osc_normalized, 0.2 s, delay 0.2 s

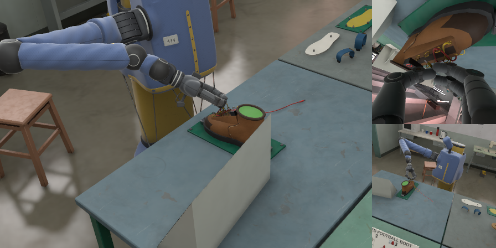R 708 -130 929, 50 68 -54, -86 34 -37, 0, tips 0 -7 158, 15 6 160, -15 10 159. Base. Camera 1942 -880 1911, -73 35 -59, 49 87 -9

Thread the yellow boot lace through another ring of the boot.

[0.001, 0.000, -0.002, 0.000, 0.000, 0.000, 1.00, 0.000, 0.000, 0.000, 0.000, 0.000, 0.000, 0.000, 0.000, 0.000, 0.000, 0.000, 0.000]
